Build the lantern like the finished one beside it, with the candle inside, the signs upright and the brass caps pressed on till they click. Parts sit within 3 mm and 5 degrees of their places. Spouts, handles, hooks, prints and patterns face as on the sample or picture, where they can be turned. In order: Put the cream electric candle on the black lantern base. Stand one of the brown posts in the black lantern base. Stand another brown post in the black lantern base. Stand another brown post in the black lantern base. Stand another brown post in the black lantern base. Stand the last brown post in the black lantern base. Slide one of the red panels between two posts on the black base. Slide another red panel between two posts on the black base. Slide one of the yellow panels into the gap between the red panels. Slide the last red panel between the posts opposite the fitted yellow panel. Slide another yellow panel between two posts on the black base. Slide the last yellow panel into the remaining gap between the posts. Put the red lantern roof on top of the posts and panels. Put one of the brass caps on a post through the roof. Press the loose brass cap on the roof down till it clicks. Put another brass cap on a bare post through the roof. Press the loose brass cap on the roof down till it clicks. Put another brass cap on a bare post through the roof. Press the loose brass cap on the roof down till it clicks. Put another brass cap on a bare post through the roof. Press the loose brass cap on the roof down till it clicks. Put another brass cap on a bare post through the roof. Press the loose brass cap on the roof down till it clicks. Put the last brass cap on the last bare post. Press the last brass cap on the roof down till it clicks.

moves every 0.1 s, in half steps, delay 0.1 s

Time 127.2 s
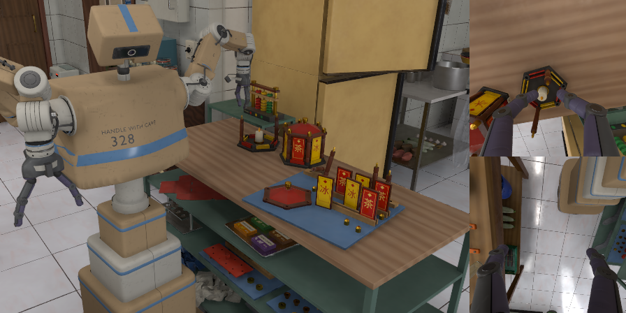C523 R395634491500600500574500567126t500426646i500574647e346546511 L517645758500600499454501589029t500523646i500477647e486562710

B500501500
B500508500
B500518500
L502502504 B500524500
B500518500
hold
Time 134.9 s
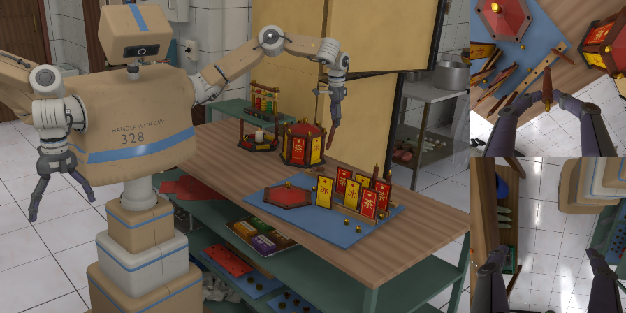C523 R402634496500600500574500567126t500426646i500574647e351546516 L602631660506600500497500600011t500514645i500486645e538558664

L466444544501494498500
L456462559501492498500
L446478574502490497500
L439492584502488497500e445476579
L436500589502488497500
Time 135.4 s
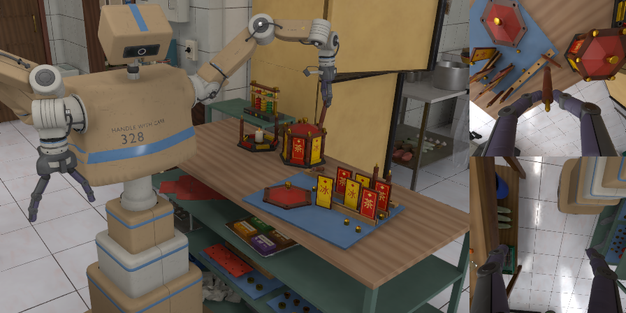C523 R401634496500600500574500567126t500426646i500574647e351546516 L593617673509600501491500600011t500514645i500486645e528549672

L435502591502488497500
L435502591502488497500
L437502590502488497500
L442502594502488497500
L446500596502488497500
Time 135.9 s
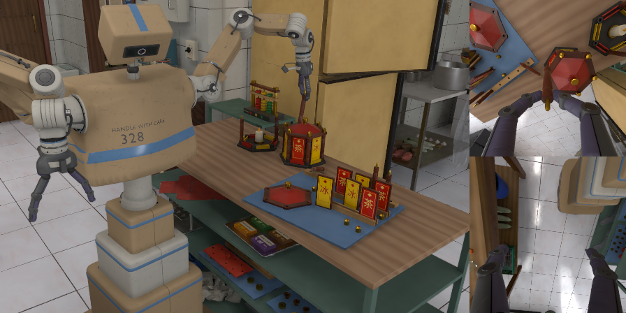C523 R401634496500600500574500567126t500426646i500574647e351546516 L576618698513599502480500598010t500514645i500487645e511548694

L447500597502488497500
L449500598503486495500
L453500599503486495500
L457500601502488497500
L460500603502488497500
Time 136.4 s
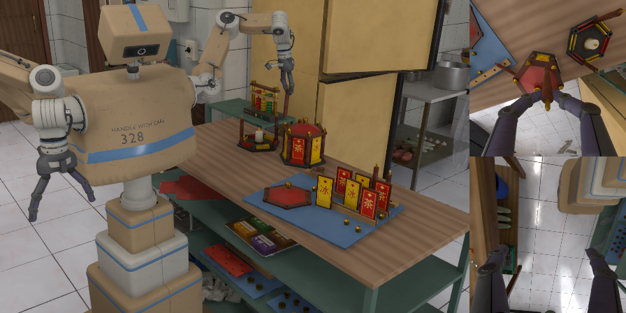C523 R401634496500600500574500567126t500426646i500574647e352546516 L563619724517599505469500595010t500514645i500487645e498550705

L465500604503488495500
L469500604505488496500
L471500605505488496500
L473500605503488495500
L473502605503486495500
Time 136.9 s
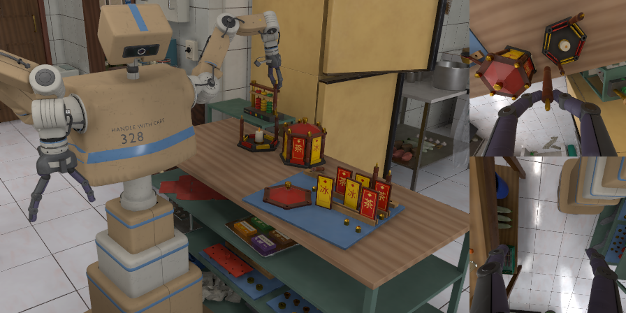C523 R402634496500600500574500567126t500426646i500574647e352546516 L553621752519598508459500591010t500514645i500487645e498555709

L474508600505488496500
L477516593505490496500
L482530574504492498500
L486548558504492498500
L491566539
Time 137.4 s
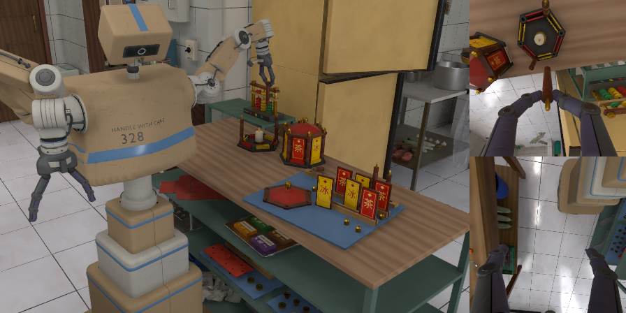C523 R402634497500600500574500567126t500426646i500574647e352546516 L547625777521597512450501587010t500514645i500487645e508568713

L495584526
L499596512501498498500
L501600503
L498584499
L499560497
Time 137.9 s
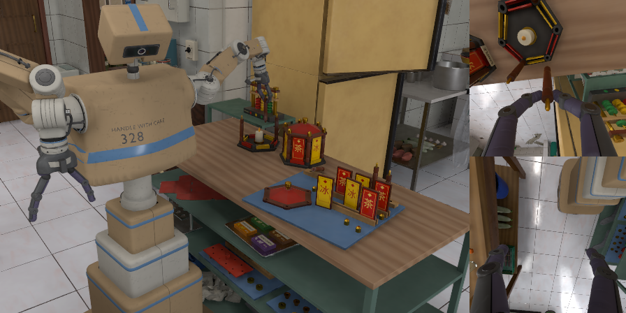C523 R402634497500600500574500567126t500426646i500574647e352546516 L546649783523596513448501585010t500514645i500487645e506581720

L498532499
L498510499
hold
hold
hold
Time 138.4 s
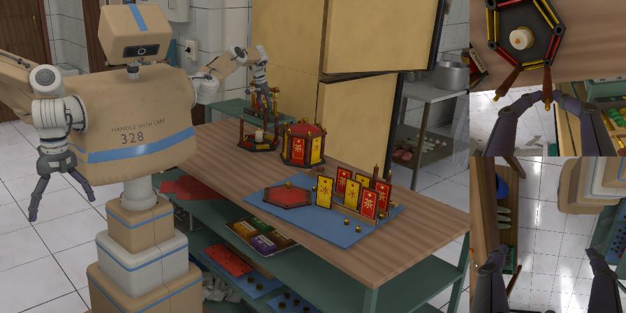C523 R401634497500600500574500567126t500426646i500574647e352546516 L546658783522597513448500585010t500514645i500487645e505585721

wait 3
L495498497
L493500496499500502500
L492500494
L493500496
L495500497
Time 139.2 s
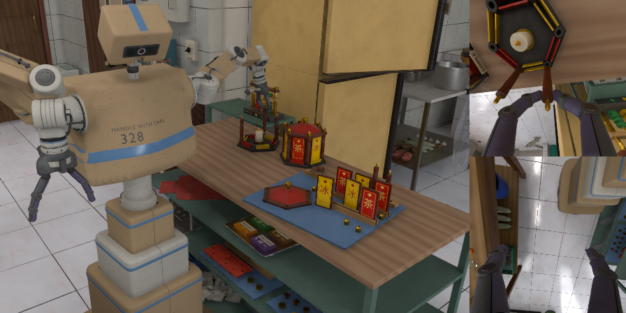C523 R401634497500600500574500567126t500426646i500574647e352546516 L545658782522597513448500585010t500514645i500487645e504585721

L497502498
L497504498
L497504501
L497504501
L498506499
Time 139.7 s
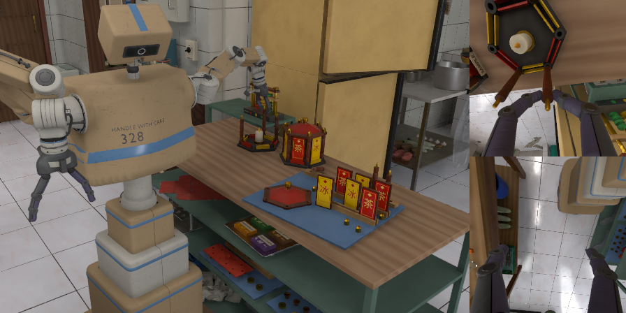C523 R401634497500600500574500567126t500426646i500574647e352546516 L545660782522597513448500585010t500514645i500487645e503585722

L498508499502500501500
L498508499
hold
Li500524488
L498500499
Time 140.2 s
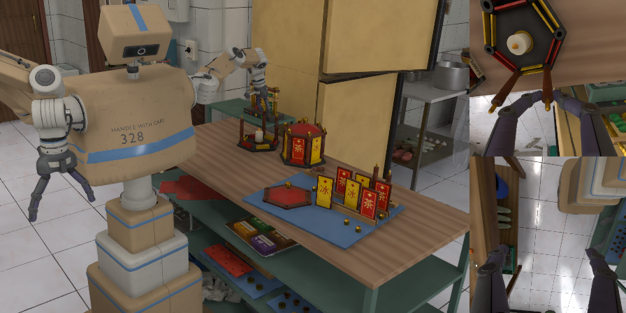C523 R401634496500600500574500567126t500426646i500574647e352546516 L544662782521597514448499585010t500514645i500487645e503586722

hold
hold
L497504501t500480490i500528485
L499510502t500477488i500532482
L500514500i500533482
L501514498i500533481
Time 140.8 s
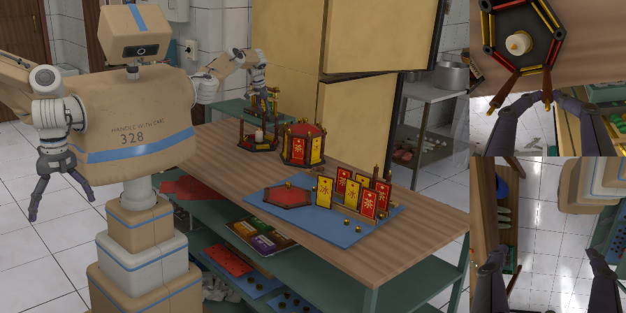C523 R401634496500600500574500567126t500426646i500574647e352546516 L544663782521597514447499585009t500513644i500487645e503587722

hold
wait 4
L498500499t500488495i500518493
L498498499t500499500i500501500
L497498501t500502500i500498500
Lt500504500i500496500
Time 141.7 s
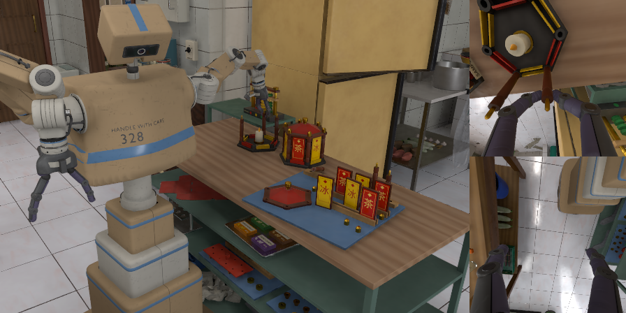C523 R401634496500600500574500567126t500426646i500574647e352546516 L545664782521597514448499585011t500514645i500486645e503587722

Lt500507500i500494500
L498494499t500508501i500493501
L498482499
L498468499
L498444499
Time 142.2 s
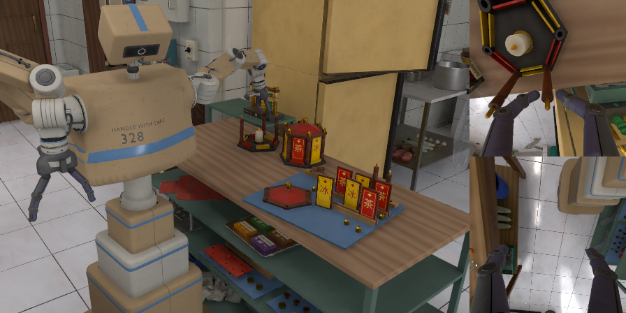C523 R402634497500600500574500567126t500426646i500574647e352546516 L545663782521597514448499585027t500522645i500478646e503587722

L496422499
L496410499
L498416499
L498436499
L498458499
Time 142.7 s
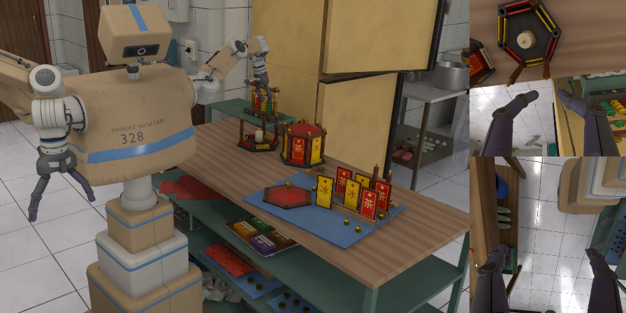C523 R401634496500600500574500567126t500426646i500574647e352546516 L544644782521597514447499585029t500523646i500477646e505577719

L498478499
hold
hold
hold
hold
B506500500
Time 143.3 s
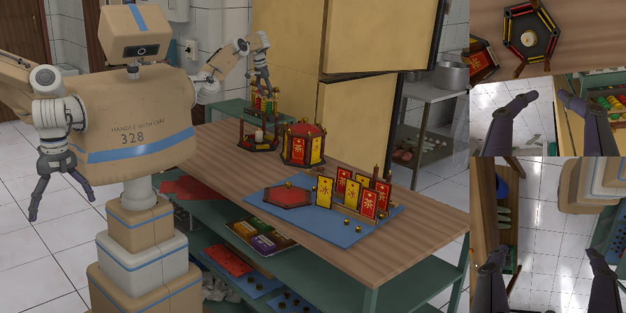C523 R401634497500600500574500567126t500426646i500574647e352546516 L545639782521597514448499585029t500523646i500477646e507576717

B516499500
B527499500
B536499500
B542499500
L498498499 B548498500
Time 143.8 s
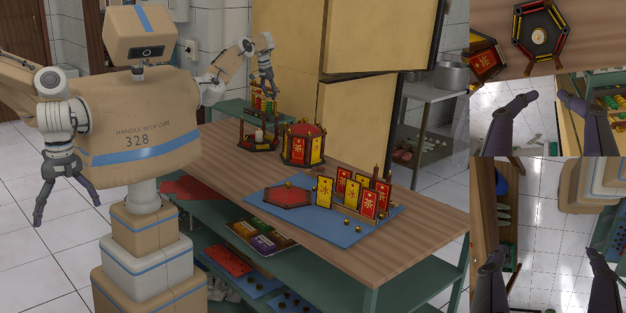C523 R408634489500600500574500567126t500426646i500574647e359546508 L551639774521597514448500585029t500523646i500477646e513575710

B547498500
B545498500
B539499500
B532499500
B522499499
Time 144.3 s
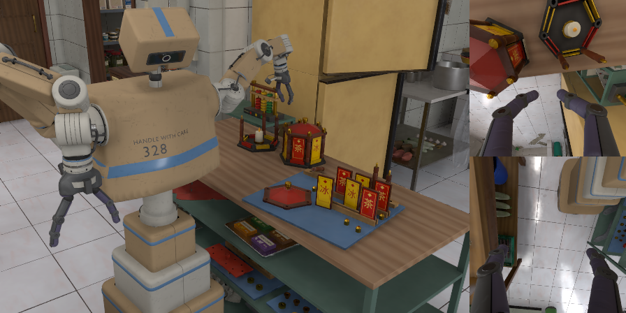C523 R424635470500600500574500567126t500426646i500574647e374546490 L567639755521597514448499585029t500523646i500477646e529576691

B511499499
hold
hold
hold
hold
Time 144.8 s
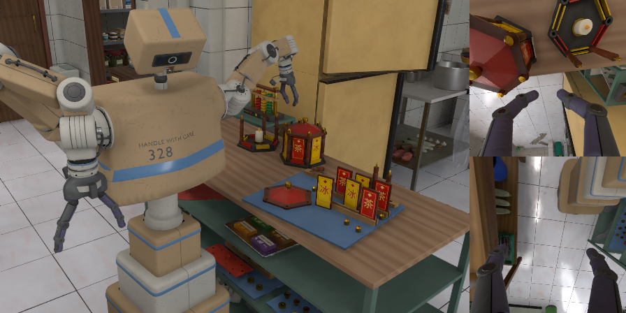C523 R427634466500600500574500567126t500426646i500574647e377546485 L571639751521597514448500585029t500523646i500477646e533576686

hold
hold
hold
L504498483500498500500
L513498463501494503500
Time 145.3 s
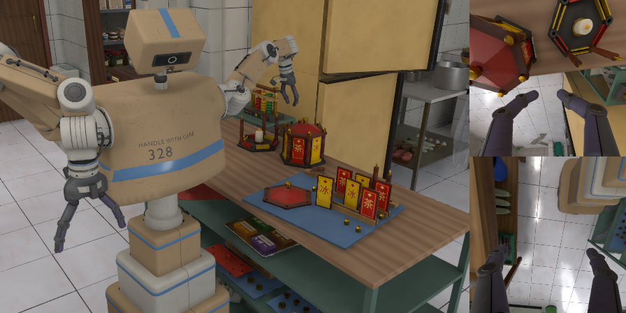C523 R427634465500600500574500567126t500426646i500574647e378546485 L571639751521597514448499585029t500523646i500477646e533576686

L523496433501490506500
L531494410502486508500
L537490397503484509500
L538492396503484509500e501464481
L540494392503484509500e518458469
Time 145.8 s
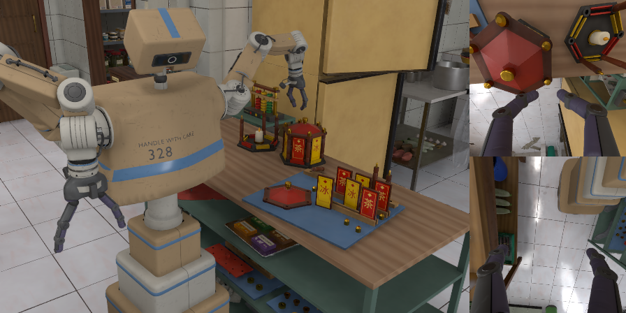C523 R427634465500600500574500567126t500426646i500574647e378546485 L578638733514597518439494579029t500523646i500477646e527568685

L538496396502484508500e534464463
L538496396499482509500e546470456
L539498394499482509500e556474448
L537500397501484510500e559478443
L534506402499486509500e559486443
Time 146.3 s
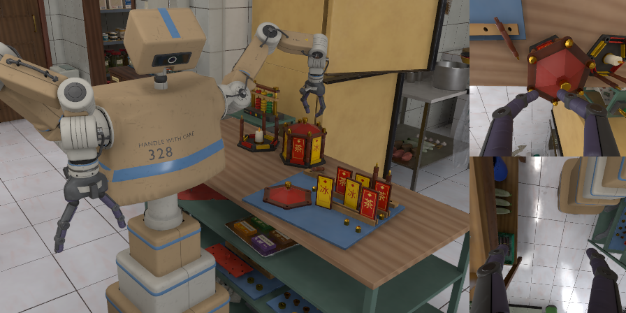C523 R428634465500600500574500567126t500426646i500574647e378546485 L590638704502597522428486568029t500523646i500477646e536558674

L528520418498486506500
L524536432498488506500e548514467
L517554453499492504500e540522479
L511574469e534534496
L506592484498498499500
